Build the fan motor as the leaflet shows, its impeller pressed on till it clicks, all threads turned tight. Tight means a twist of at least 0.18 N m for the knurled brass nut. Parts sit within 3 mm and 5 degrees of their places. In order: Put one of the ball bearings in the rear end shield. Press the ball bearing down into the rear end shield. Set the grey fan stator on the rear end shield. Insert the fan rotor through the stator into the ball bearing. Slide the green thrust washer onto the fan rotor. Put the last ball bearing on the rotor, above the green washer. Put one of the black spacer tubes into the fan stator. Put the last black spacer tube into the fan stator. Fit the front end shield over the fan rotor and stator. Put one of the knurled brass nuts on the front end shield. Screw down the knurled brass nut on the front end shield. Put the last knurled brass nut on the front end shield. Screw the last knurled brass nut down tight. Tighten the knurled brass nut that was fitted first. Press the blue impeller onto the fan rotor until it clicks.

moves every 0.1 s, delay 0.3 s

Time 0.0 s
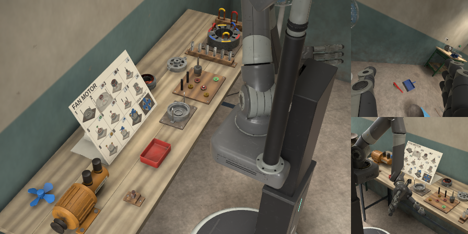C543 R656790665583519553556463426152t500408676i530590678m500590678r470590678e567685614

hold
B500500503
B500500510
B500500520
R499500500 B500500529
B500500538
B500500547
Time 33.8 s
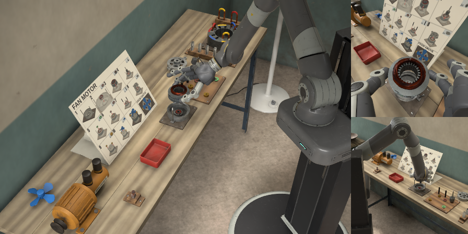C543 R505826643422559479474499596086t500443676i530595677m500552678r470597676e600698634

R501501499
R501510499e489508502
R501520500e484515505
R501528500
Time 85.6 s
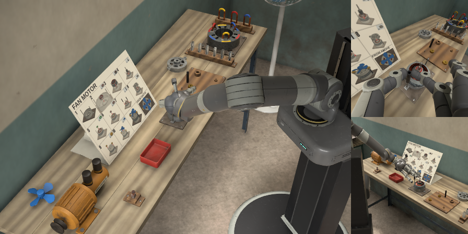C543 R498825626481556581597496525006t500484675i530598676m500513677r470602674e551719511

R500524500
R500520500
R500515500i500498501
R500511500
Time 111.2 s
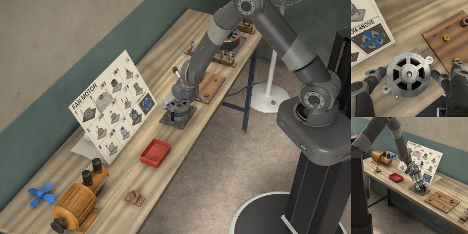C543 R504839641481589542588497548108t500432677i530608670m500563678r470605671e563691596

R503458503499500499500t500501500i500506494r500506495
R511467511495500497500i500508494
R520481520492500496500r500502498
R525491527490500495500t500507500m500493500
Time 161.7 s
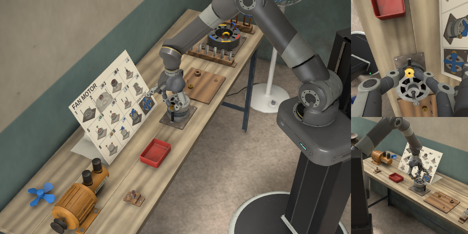C543 R497833629500600500436500577019t500477675i530616664m500520678r470616664e565696607

R500500500500550500500t500510496i500492505r500492505
R500500499501550500500i500492505r500492505e492499484
R500500500501550500500i500493504r500492504
R500499500500550500500
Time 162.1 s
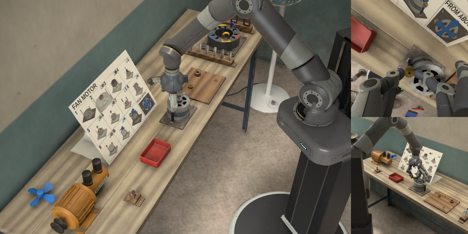C543 R497833629500600500508501600019t500477675i530607670m500520678r470606670e562695600

R500499500500550500500
R500500500500550500500i500498501r500497501
R500500500500550500500e491502484
R500499500500549500500
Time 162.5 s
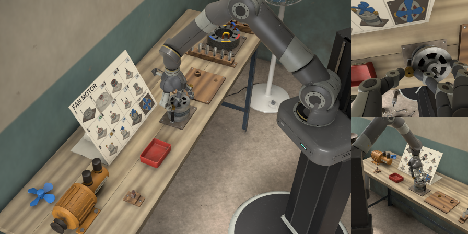C543 R497833628500600500568500573019t500477675i530600675m500520678r470598675e559695595

R500499500500546499500t500508497m500487495
R500500500500528499500t500503499m500496498
Rt500499500i500501500m500501500r500501500
R500499500501501500500t500498500m500502500
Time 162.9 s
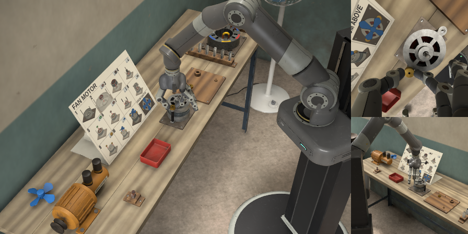C543 R497833628500600499600500496019t500477675i530598675m500520678r470595676e554696585

Rt500496500m500503500
R500500500500500500500t500496500m500503500
Rt500497500i500499500
Ri500510494m500503500r500511494
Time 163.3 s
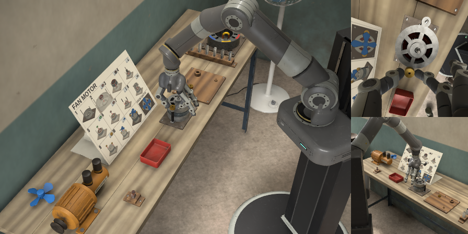C543 R497833628500600500598500479024t500475675i530599675m500522678r470596676e553696584

Ri500513492r500517490
R500498499t500499500i500515491r500518489
R500491500i500512491r500516489
R501483501i500511492r500513490e509490500
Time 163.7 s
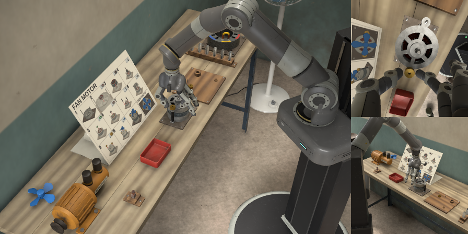C543 R497833629500600500598500479029t500472675i530600675m500525678r470598675e553696584

R502474503i500509492
R503469507t500497500i500508493m500503500r500505495
R506474517500501500500
R510485528500502500500
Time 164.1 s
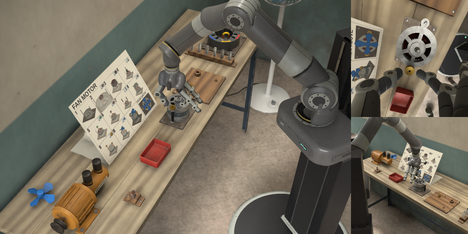C543 R497828629500600500598500479032t500472675i530618662m500526678r470621660e557692584

R514501538499503499500r500501499
R515513542499503499500
R515520543500503499500r500501500
R515521544501503500500
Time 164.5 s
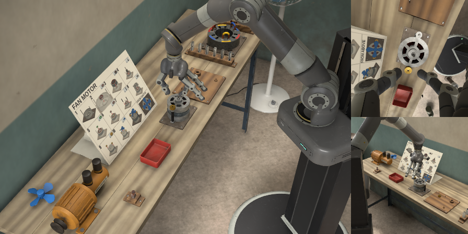C543 R501819638500600500597500478037t500469676i530624657m500529678r470624657e560691588

R516521544500503500500e499519531
R516521543500503500500e501520531
R516522543500503500500
R515521542501503500500
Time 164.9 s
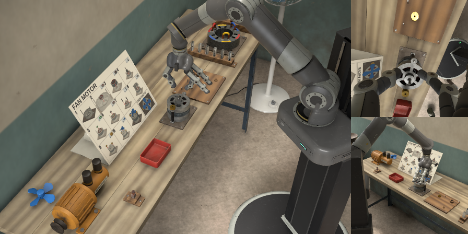C543 R507827657501600500596499473037t500469676i530624657m500529678r470626656e558699600

R515520541501503500500
R514518537500503500500
R511514529
R507509519501501500500
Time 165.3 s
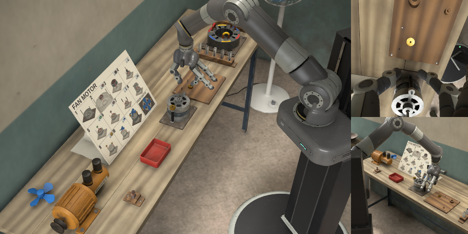C543 R513836674502600499595498469037t500469676i530624657m500529678r470625657e558707610

R503504509
hold
hold
hold
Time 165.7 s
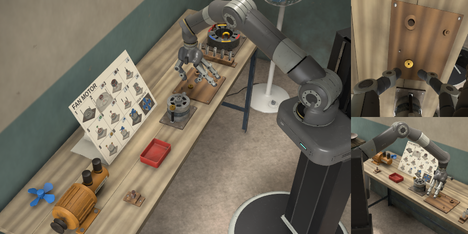C543 R518842687502600499594497466037t500469676i530624657m500529678r470625657e558717619

R500507499
R500515499
R500518500
R500517500
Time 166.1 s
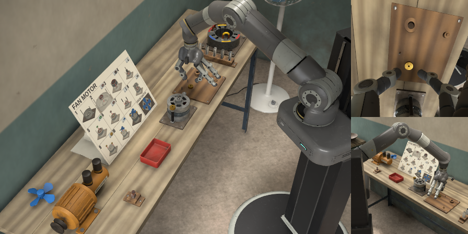C543 R518843687502600499594498466037t500469676i530624657m500529678r470625657e558717619

R500514500
R500511500
R500506500
hold
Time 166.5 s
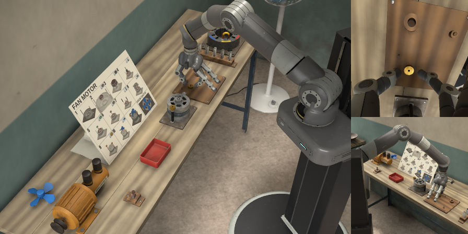C543 R518851687503600499594497466037t500469676i530624657m500529678r470625657e557722620

hold
hold
Rt500503500m500495500
Rt500504500
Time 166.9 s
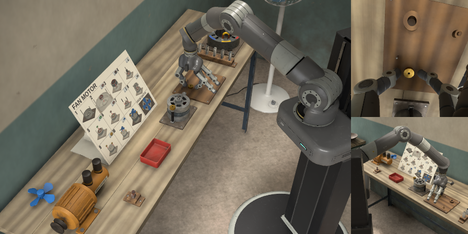C543 R518852687502600499594498466037t500469676i530624657m500529678r470625657e557723621

Rm500495500
Rt500504501m500495500
Rt500504501m500495500
Rt500504500m500495500
Rt500506500m500495500
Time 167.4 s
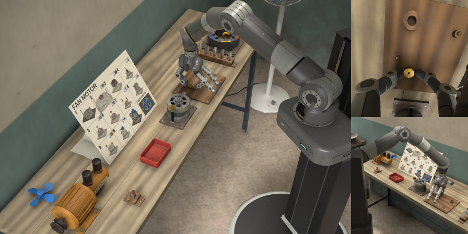C543 R518852687502600499594498466028t500473676i530624657m500524678r470625657e557723621

Rt500502499m500498499
Rt500504498i500498502m500493497r500498501
Rt500507497i500493506m500489495r500494505
Rt500508497m500487495r500492506
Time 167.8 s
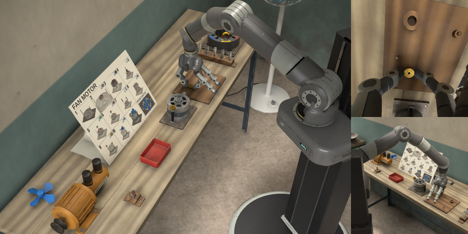C543 R518852687502600499594498466022t500475676i530624657m500521679r470625657e557723621

Ri500492506m500488496r500492506
Ri500492506r500492506
Ri500492506r500492505
Ri500492505r500492505
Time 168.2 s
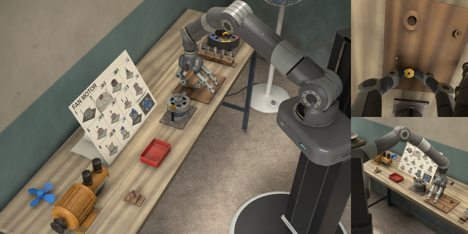C543 R518852687502600499594498466021t500476676i530619662m500520677r470619662e557723621

R500498500i500492505r500492505
R500492499i500492505r500492505
R499484496i500492505r500492505e505486497
R496477485500499500500i500492505r500492504e505477490
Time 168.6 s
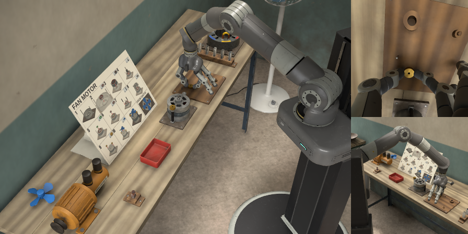C543 R518852687502600499594498466021t500476676i530609669m500520678r470609668e557723621

R494473474500498500500i500494503r500492504e501472480
R491471465500498500500
R491470460500498500500
R491470459i500497501r500498501
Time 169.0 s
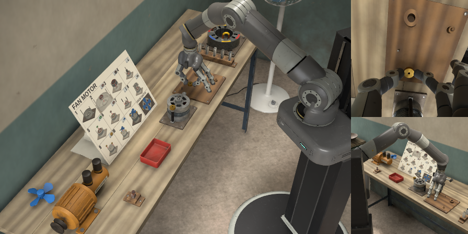C543 R517843681502600500595498468021t500476676i530599675m500520678r470599674e558714616

R490471460499498499500
R490477463499498499500
R492484470499498499500
R496497482
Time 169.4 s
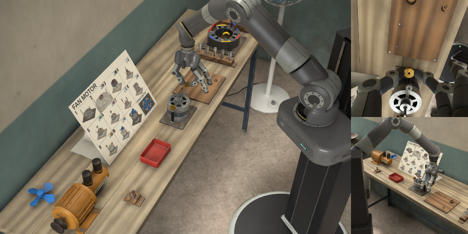C543 R513830664501600500595499470021t500476676i530596676m500520678r470595676e559700602

R498508493
R500509499500500500500
R500503500
hold
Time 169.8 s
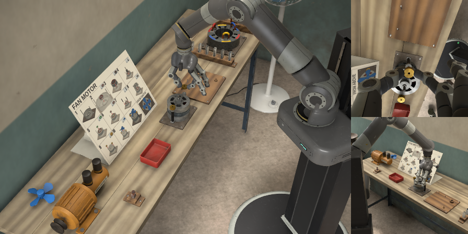C543 R511827655502600500596498472021t500476676i530595676m500520678r470595676e559696597

hold
R500504500
R500507500
R500509500
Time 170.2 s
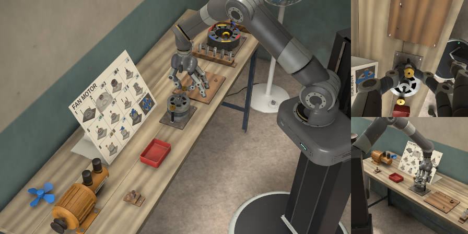C543 R510829655502600500596498472021t500476676i530595676m500520678r470595676e558697597

R499508500
R499504500500500501500
R500501500501501502500
R499500500501506502500
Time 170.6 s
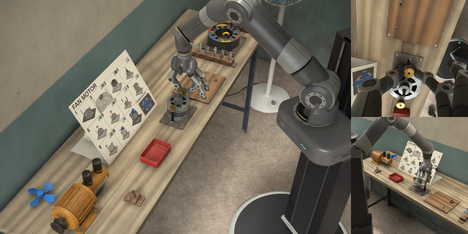C543 R510832655502600500596498472021t500476676i530595676m500520678r470595676e557698598

R499500500500511501500e500499500
R499500500500509500500
hold
hold
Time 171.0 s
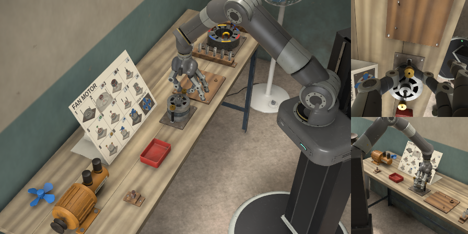C543 R510833655500600500593500464021t500476675i530595676m500520678r470595676e557698598

R499501500t500505498m500491497
R499501500500499500500t500502499m500497499
R499501500t500499500m500501500
R500501500500497500500t500498500m500502500
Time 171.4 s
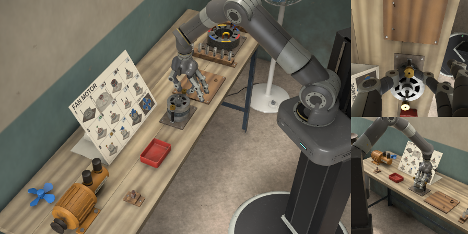C543 R510833655500600500592500461021t500476675i530595676m500520678r470595676e557698597

R500501500500480500500t500497500m500502500
R500501500500461500500
R500500500500452501500t500499500
R500499500499451501500i500511494m500501500r500511494e515497518
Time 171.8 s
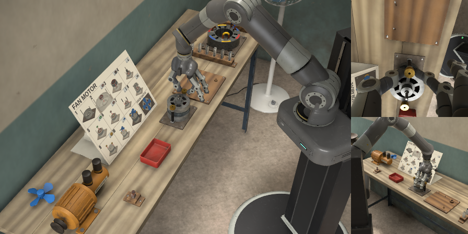C543 R510833655501600500596500473025t500475675i530595676m500523678r470595676e557698598

R500499500500451500500i500512494m500501500r500512494
R500500500500451500500
R500500499500451500500i500512492r500512493e513499517
R501500500500452500500i500512492r500512492
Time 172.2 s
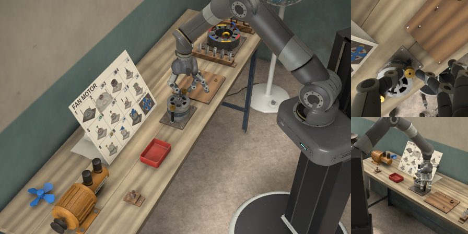C543 R510833655500600500589500546027t500473675i530602672m500524678r470603672e563697605

R501500501500452500500t500499500i500513491r500512491
R500500500499451500500i500510493r500510492
R500500500499451500500i500507494r500507494
R500500500500452500500i500504496r500505496
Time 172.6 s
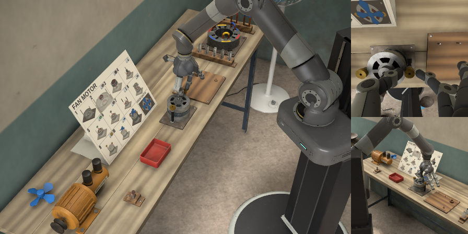C543 R510833655500600500543500590028t500473675i530614665m500524678r470615665e567697610

R500500499500452500500i500502498e512503515
R500500499500451500500i500503497r500502498
R501500501500451500500i500503497
R500500500500452500500i500505496
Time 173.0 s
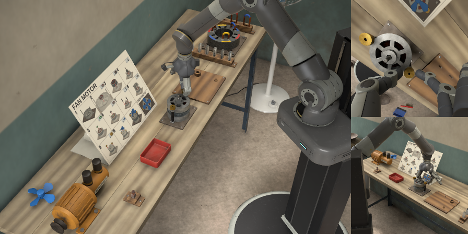C543 R510833655500600500470500595028t500473675i530620661m500524678r470623658e572697616

R500500499500452500500
R500500500500451500500i500505496e511506514
R500500500500451500500i500504496
R500500500500455500500t500503500i500502498m500496500
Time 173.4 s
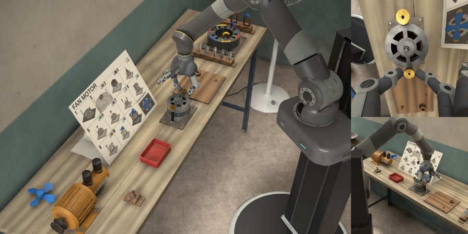C543 R510833655500600500409500541029t500473675i530621660m500524678r470624657e577699623

R500500500500472500500t500504500m500495500
R500500500500490500500m500495500
Rt500504501
R500500500500505500500t500501499i500499501m500495498r500499501
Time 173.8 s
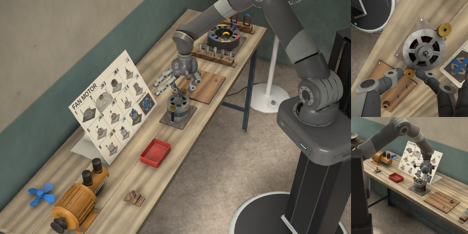C543 R510833655500600500402500480024t500474675i530624657m500522678r470624657e581701627

R500500500500524500500t500505498i500494505m500489496r500496503
R500500500500544500500t500509496i500493506m500482493r500493506e492497491
R500500500500553500500t500510496i500492506r500492506
R501499500500555500500t500511497i500492506r500492506
